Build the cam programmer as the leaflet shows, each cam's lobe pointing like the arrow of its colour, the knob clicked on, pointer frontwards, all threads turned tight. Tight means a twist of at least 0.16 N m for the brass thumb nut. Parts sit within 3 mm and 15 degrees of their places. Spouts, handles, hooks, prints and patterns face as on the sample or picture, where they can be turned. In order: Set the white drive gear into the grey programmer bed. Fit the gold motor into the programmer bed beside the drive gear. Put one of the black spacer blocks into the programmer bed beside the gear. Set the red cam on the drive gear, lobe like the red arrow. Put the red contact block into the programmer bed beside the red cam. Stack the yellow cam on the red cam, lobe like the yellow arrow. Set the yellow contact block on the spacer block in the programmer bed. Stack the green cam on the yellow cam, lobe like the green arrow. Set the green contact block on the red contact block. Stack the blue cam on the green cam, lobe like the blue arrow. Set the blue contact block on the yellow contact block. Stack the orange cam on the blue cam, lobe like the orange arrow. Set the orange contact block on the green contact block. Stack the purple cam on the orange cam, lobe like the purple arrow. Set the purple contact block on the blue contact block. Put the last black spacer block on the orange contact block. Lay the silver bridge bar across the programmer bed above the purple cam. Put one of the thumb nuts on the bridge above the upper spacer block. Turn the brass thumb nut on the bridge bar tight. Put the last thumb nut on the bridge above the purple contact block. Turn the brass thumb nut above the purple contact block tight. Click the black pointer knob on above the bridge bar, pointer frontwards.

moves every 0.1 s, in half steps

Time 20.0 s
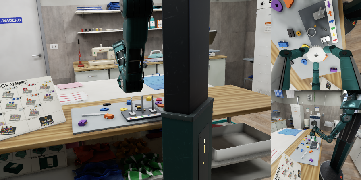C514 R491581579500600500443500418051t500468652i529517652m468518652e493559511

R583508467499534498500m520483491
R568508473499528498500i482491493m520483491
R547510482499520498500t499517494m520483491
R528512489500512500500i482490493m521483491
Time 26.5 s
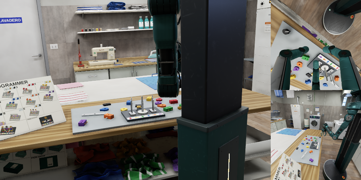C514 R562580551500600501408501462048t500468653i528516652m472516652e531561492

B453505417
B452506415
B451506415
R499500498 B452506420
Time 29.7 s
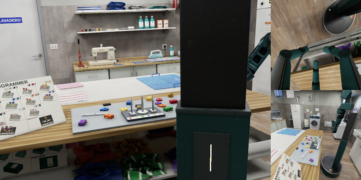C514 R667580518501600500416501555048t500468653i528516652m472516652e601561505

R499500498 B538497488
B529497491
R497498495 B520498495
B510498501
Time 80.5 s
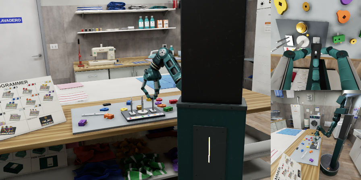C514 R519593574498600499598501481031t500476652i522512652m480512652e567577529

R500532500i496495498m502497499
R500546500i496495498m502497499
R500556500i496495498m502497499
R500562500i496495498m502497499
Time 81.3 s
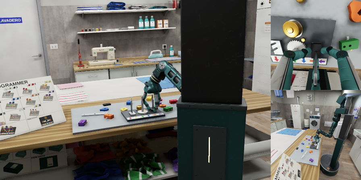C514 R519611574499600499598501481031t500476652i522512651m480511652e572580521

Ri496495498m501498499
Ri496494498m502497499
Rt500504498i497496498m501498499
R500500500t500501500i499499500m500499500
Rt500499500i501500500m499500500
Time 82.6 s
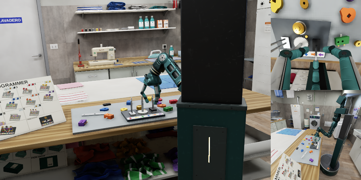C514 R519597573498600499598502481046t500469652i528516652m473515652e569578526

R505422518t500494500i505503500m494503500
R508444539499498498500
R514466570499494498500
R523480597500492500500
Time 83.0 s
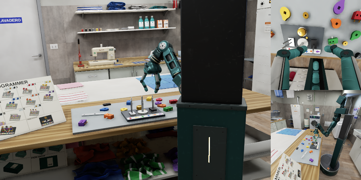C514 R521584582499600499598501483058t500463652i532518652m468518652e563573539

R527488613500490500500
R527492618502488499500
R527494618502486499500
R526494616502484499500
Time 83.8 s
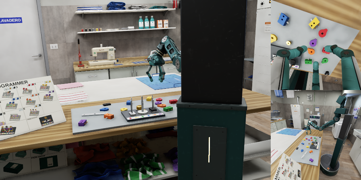C514 R532580633500600499600500505058t500463652i532519652m468519652e565547574

R516496574503486501500
R510496550503490501500
R505500525
hold
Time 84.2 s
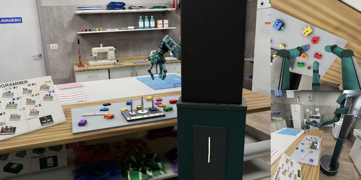C514 R535580644500600500599500513058t500463652i532519652m468519652e566534583

hold
hold
R497504499
R500514500e498512501
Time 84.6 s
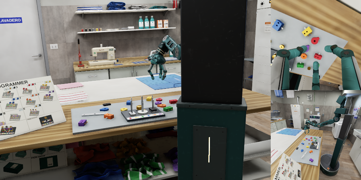C514 R535580644500600500599500513058t500463652i532519652m468519652e566534583

R500530500e498528501
R500542500e500540500
R500548500e500542500
R500544500e500540500
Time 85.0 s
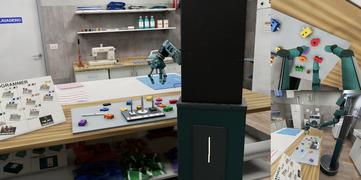C514 R535589644500600500599500513058t500463652i532519652m468519652e566542583

R500538500e500538500
R500536500e498538501
R500538500e500538500
R500538500e500538500
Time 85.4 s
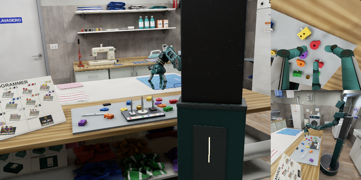C514 R535598645500600500599500513058t500463652i532519652m468519652e566550583

R502538499e500538500
R502536499e500536500
R500532500e498534501
R500522500e499532503
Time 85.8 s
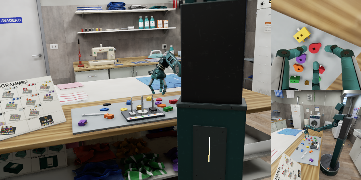C514 R535606644500600500599500513058t500463652i532519652m468519652e566558583

R500510500e499520503
hold
hold
hold
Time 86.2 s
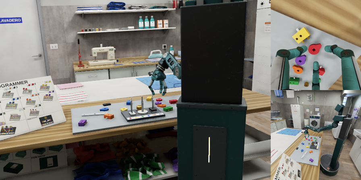C514 R535607645500600500599500513058t500463652i532519652m468519652e566561583

hold
R501518497499500498500
R503534496
R501538497
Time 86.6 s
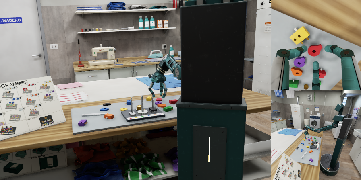C514 R535611644501600500599500513058t500463652i532519652m468519652e566562582

R502534499t500502500i499499500m502499500
R500524500t500504500i497498500m504498500
R500516500t500504500
R500508500t500504500i497498500m504498500
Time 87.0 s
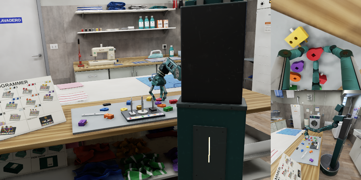C514 R535616644500600500599500513051t500466652i530517652m471517652e566563582

Rt500504500i497498500m503498500
hold
R500504500t500505499i495497499m506497499
Rt500516494i480489492m520488491
Rt500526488i469482483m532482482
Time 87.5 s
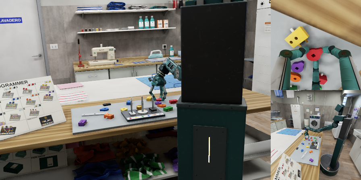C514 R535616644500600500599500513044t500470652i526515651m474515652e566563582

Rt500523490i473484486m528484485
R503494501t500520492i477487488m525486487e500492500
R501480502t500518493i479488490m523487489e500478500
R500464500t500515495i483490493m519489492e500466500
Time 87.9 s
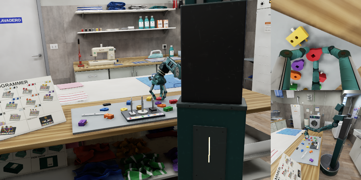C514 R535613644500600500599500513043t500470651i525515651m474515651e566561582

R499450498t500514495i484491493m518489492e500458500
R499446498m519489492e500456500
R500452500e500456500
R500458500e500456500
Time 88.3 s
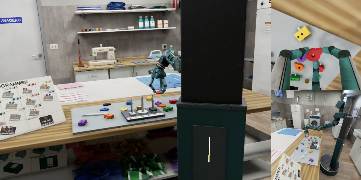C514 R535602644500600500599500513044t500470652i526515651m474515652e566551582

R500456500e500456500
R500456500e500456500
R500458500e500456500
R500460500e500456500
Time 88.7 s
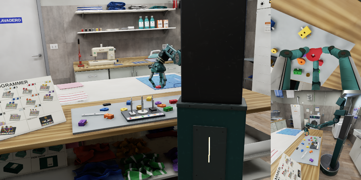C514 R535593644500600500599500513044t500470652i526515651m474515652e566542582

R500468500e500458500
R500484500e500474500
Rm518488492
hold
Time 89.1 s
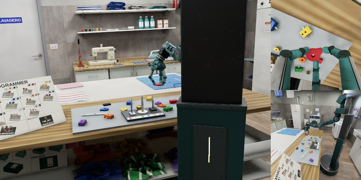C514 R535590644501600500599500513044t500470652i526515651m474515652e566536582

Rm518488492
Rm518488492
Rm518488492
R502486499m518488492
R502468499m518488492
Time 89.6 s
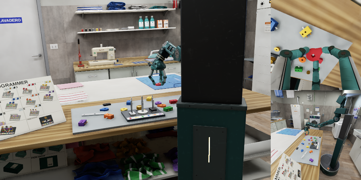C514 R535589644500600500599500513044t500470652i526515651m474515652e566536582

R500458500m518488492
R500458500m518488492
R500468500m518488492
Rm518488492
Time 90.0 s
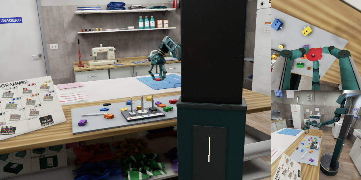C514 R535580644500600500599500513044t500470652i526515651m474515652e566535583

Rm517488492
R500500500m517487492
Rm517487492
Rm517487492 B496500500
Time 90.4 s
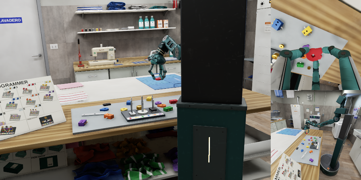C514 R535580644500600500599500513044t500470652i526515651m474515652e566534583

Rm517487492 B486500500
Rm517487492 B473500500
Rm517487492 B461500499
Rm517487492 B451500499
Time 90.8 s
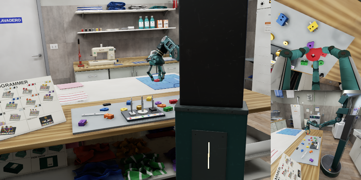C514 R531580632500600499599500513044t500470652i526515651m474515652e562534573

Rm517487492 B443500499
Rm517487492 B439500500
Rm517487492 B439500499
Rm517487492 B441500499
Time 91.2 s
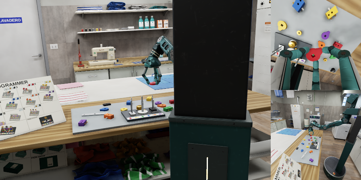C514 R523580606500600500599500513044t500470652i526515651m474515652e554534548

Rm517487492 B446500499
Rm517487492 B454500500
Rm517486492 B465500500
Rm517486492 B477500500
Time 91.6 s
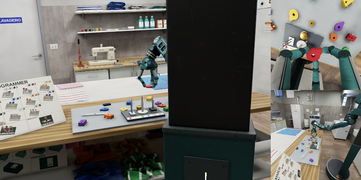C514 R516579588501600500599499513044t500470652i526515651m474515652e547534528

Rm517486492 B490500500
Rm517486492
Rm517486492
Rm517486492
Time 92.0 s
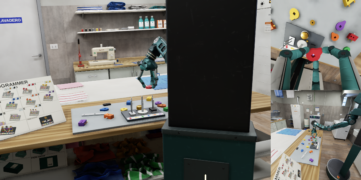C514 R517580588500600500599500513044t500470652i526515651m474515652e547534526

Rm517486492
Rm517486492
Rm517486492
Rm517486492
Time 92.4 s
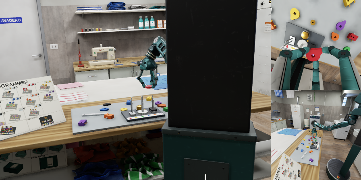C514 R516580587500600500599500513044t500470652i526515651m474515652e547534526

Rm517486492
Rm517486492
Rm517486492
R500498496508490502500m516486492
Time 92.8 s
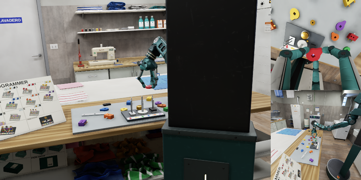C514 R516580588500600501599500514044t500470652i526515651m474515652e547534526

R498498492519478505500m517485491
R496500489533462506500m517485491
R497498486547446506500m517485491
R495498482559436499500m517485491
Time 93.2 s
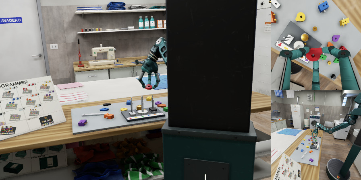C514 R515579586491595529589495545044t500470652i526515651m474515652e548546519

R494500481566434495500m517485491
R491500480569434489500m517485491
R492498482572436480500m517485491
R493498483567438469500m517485491
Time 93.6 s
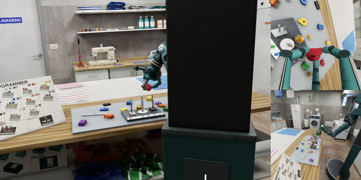C514 R513579583476571566556455569044t500470652i526515651m474515652e550562503

R490498483563440457500m517485491
R488498484557442447500m517485491
R488498484551444439500m517485491
R487500482541444431500m517485491
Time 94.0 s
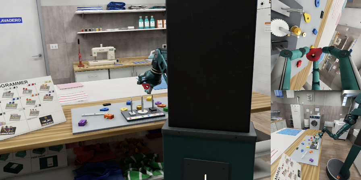C514 R511578579468552580499416554044t500470652i526515651m474515652e548569492

R487500482534446426500m517485491
R487502485526448424500m517485491
R488504486518446421500m517485491
R488504486508444420500m517485491
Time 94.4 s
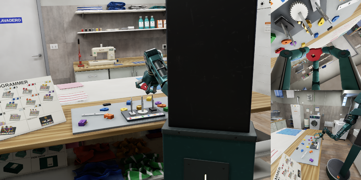C514 R508579576466557575434429525044t500470652i526515651m474515652e543570488

R489504485500444422500m517485491
R489504488490440425500m517484491
R488502491478438428500i485491493m517484491
R491502492466438432500m517484491
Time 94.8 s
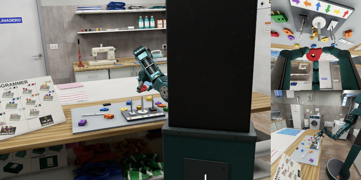C514 R506580572475581553403477490044t500470652i526515651m474515652e535566492

R489504492457438439500m517484491
R490506494453438449500m517484491
R490506494454442459500i484491493m517484490
R493506495463452470500m517484490
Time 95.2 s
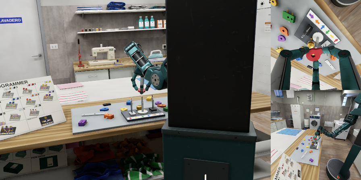C514 R504582570493599514413501450044t500470652i526515651m474515651e527554503

R495508496473464481500t499515494m517484490
R498510497482478489500t499516494m518484490
R498510497487488493500t499516494i483490493m518483490
R499510498t499516494m518483490
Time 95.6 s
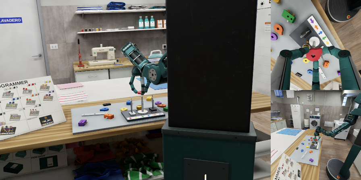C514 R504584569500600500422500437044t500470652i526515651m474515651e525549506

R500508500t499516494m518483490
R500506500t499516494m518483490
Rt499516494m518483490
Rt499516494m518483490
Rt499516494i484491493m518483490
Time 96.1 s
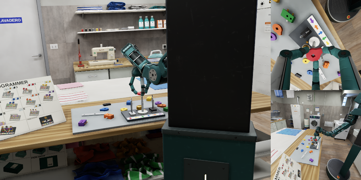C514 R504585569500600500422500438044t500470652i526515651m474515651e525550506

R502500499t499516494m518483490
R504504500t499516494m518483490
R506510499499498498500t499516494m518483490
R504514500t499516494m518483490
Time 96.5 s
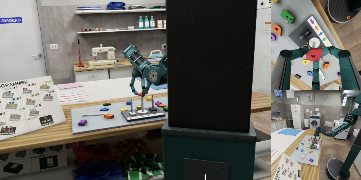C514 R504587569501600500422500437044t500470652i526515651m474515651e525550506

R502518499t499516494m518483490
R502522499t499516494m518483490
R500524500t499516494m518483490
R500526500t499516494m518483490
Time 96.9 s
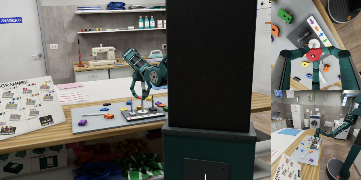C514 R505592569501600500422500437044t500470652i526515651m474515651e526552505

R500526500t499516494m518483490
R500534500t499516494m518483490
R500546500t499516494m518483490
R500558500t499516494m518483490
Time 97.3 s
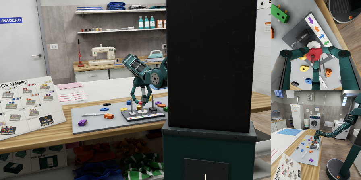C514 R505601569501600500422500437044t500470652i526515651m474515651e527553504

R500564500t499516494m518483490
R500552500t499516494m518483490
R502532499t499516494m518483490
R502514499t499516494m518483490
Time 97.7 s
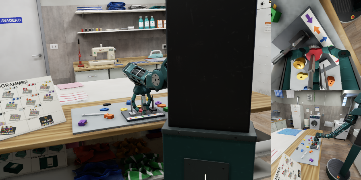C514 R505610569501600500422500437044t500470652i526515651m474515651e527554503

R500504500t499516494m518483490
Rt499516494m518483490
Rt499516494m517483491
Rt499513495i487492495m515488493
R500502500t500505499i495497499m506494498
Rt500499500i501500500m499500500
Rt500499500
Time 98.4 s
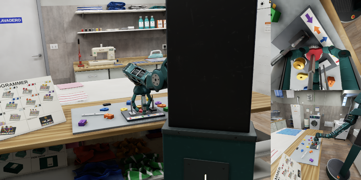C514 R505610569501600500422500437046t500469652i527515652m473515651e527554503

R500500500t500499500i501501500m499501500
R500494500t500498500i502501500m498501500
R500484500t500495500i504502500m496502500
R500468500t500495500i505503500m495503500
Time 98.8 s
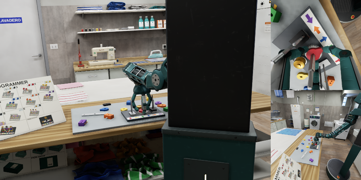C514 R505609569501600500422500437051t500465652i529517652m471517652e527554503

R500454500t500496500
R500434500i503501501m498501501
R500416500t500502501i499499501m501499501
R500412500t500504501i497498501m503498501
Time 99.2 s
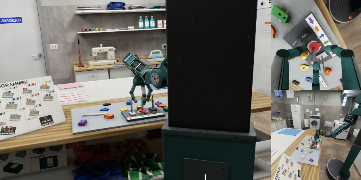C514 R505595569501600500422501437059t500462652i533519652m467519652e526553504

R502420499t500505500i496498500m504498500
R500438500t500507498i491495498m509495498
R500458500t500502500i498499500m502499500
R500478500
